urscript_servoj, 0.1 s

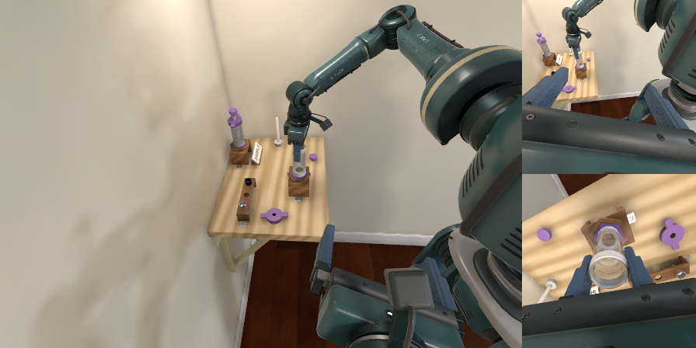R joints 3 98 -26 109 -91 65 -142, 336 -479 163, 1 -1 -100, 35 94 -1, 44. L joints 42 31 -17 120 118 -86 135, 321 56 436, -31 -90 -30, -90 38 -20, 110. Torso joints 486. Base. Camera 440 232 751, 3 -73 -68, -99 5 -10
servoj([0.0567, 1.7053, -0.4605, 1.9042, -1.5902, 1.1377, -2.4775]) # right
rq_move(153) # right
servoj([0.7308, 0.5325, -0.3050, 2.0996, 2.0633, -1.5021, 2.3569]) # left
rq_move(0) # left
set_torso([0.486])
set_base([0.000, 0.000, 0.0000])

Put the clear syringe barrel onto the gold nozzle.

servoj([0.0514, 1.6936, -0.4600, 1.8999, -1.6029, 1.1363, -2.4755]) # right
rq_move(176) # right
servoj([0.7313, 0.5318, -0.3058, 2.0986, 2.0628, -1.5021, 2.3568]) # left
set_base([0.000, 0.000, -0.0001])
